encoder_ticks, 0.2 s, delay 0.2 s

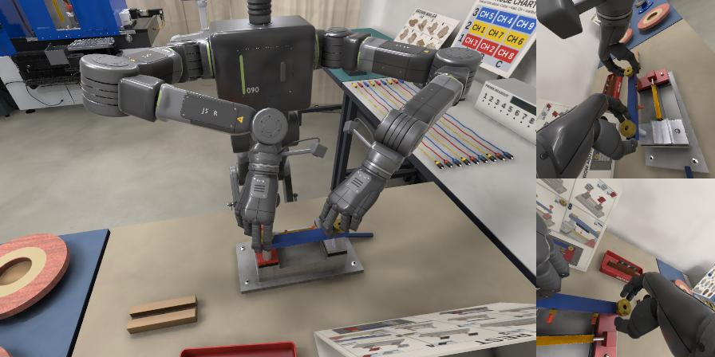R joints 102 23 -109 103 61 -83 107, 500 -75 160, 0 0 -100, 93 -38 0, 37, tips 14 21 124, 24 72 125, 7 73 125, -10 41 63, -22 40 57. L joints 91 40 -95 94 99 -49 -16, 498 85 159, 0 0 -100, -40 91 0, 37, tips 15 -20 124, 24 -73 125, 6 -73 125, -10 -42 63, -22 -40 58. Torso joints 379. Base. Camera 895 -127 638, -77 11 -63, 17 98 -3
3205,2306,813,3223,2742,1101,3269,37,14,21,124,24,72,125,7,73,125,-10,41,63,-22,40,57,3078,2501,967,3117,3176,1486,1869,37,15,-20,124,24,-73,125,6,-73,125,-10,-42,63,-22,-40,58,379,0,0,2048

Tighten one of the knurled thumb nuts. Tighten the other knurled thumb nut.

3219,2425,787,3270,2729,1393,2873,38,14,21,124,24,73,125,7,73,125,-10,40,65,-22,40,58,3068,2497,978,3255,2768,1388,2563,37,15,-21,124,24,-73,125,6,-73,125,-10,-41,65,-21,-39,59,380,0,0,2048
